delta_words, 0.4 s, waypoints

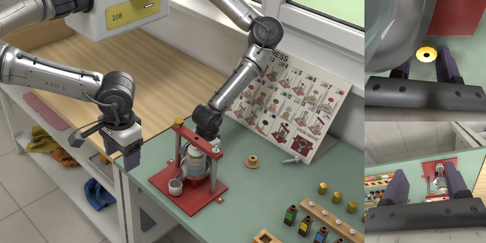R -124 668 700, 0 100 0, -68 0 73, 60. L 94 980 1022, 0 100 0, -54 0 84, 41. Base. Camera 994, 1 63 78, 100 -2 0

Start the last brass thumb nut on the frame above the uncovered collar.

R right 0 tipaway 0 L right 0 cw 1 close 41 B499500500
